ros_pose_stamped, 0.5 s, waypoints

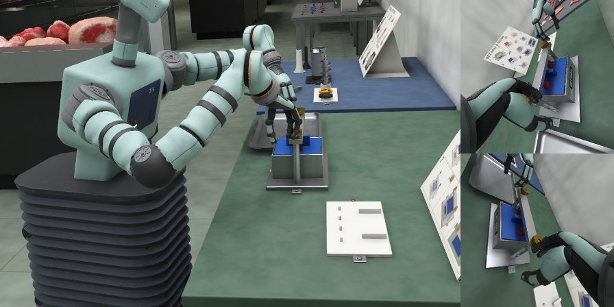R 563 -148 145, 1 0 -100, 58 82 1, 40, tips 13 13 105, 20 65 106, 5 66 106. L 497 113 146, 1 -1 -100, -81 58 -1, 40, tips 13 -13 105, 21 -66 105, 7 -65 105. Base. Camera 892 -1467 558, -31 90 -31, 95 31 -6
right_pose: {position: {x: 0.5625, y: -0.1478, z: 0.1449}, orientation: {x: 0.303, y: 0.953, z: 0.003, w: 0.003}}
right_gripper: {position: 0.0401}
right_thumb: {thumb_x: 0.0127, thumb_y: 0.0128, thumb_z: 0.1045}
right_index: {index_x: 0.0199, index_y: 0.0652, index_z: 0.1056}
right_middle: {middle_x: 0.0051, middle_y: 0.0659, middle_z: 0.1055}
left_pose: {position: {x: 0.4967, y: 0.1132, z: 0.1463}, orientation: {x: -0.458, y: 0.889, z: -0.004, w: 0.003}}
left_gripper: {position: 0.0399}
left_thumb: {thumb_x: 0.0126, thumb_y: -0.0128, thumb_z: 0.1046}
left_index: {index_x: 0.0206, index_y: -0.0658, index_z: 0.1052}
left_middle: {middle_x: 0.0069, middle_y: -0.0649, middle_z: 0.1048}
base: {forward: 0.0000, left: 0.0000, turn_left: 0.000}

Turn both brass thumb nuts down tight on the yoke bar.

right_pose: {position: {x: 0.5596, y: -0.1009, z: 0.1434}, orientation: {x: 0.303, y: 0.953, z: -0.002, w: -0.002}}
right_gripper: {position: 0.0411}
right_thumb: {thumb_x: 0.0128, thumb_y: 0.0128, thumb_z: 0.1045}
right_index: {index_x: 0.0203, index_y: 0.0646, index_z: 0.1052}
right_middle: {middle_x: 0.0050, middle_y: 0.0671, middle_z: 0.1053}
left_pose: {position: {x: 0.5452, y: 0.1235, z: 0.1437}, orientation: {x: -0.458, y: 0.889, z: -0.001, w: 0.001}}
left_gripper: {position: 0.0404}
left_thumb: {thumb_x: 0.0126, thumb_y: -0.0120, thumb_z: 0.1045}
left_index: {index_x: 0.0200, index_y: -0.0649, index_z: 0.1049}
left_middle: {middle_x: 0.0052, middle_y: -0.0654, middle_z: 0.1052}
base: {forward: 0.0003, left: 0.0004, turn_left: 0.001}
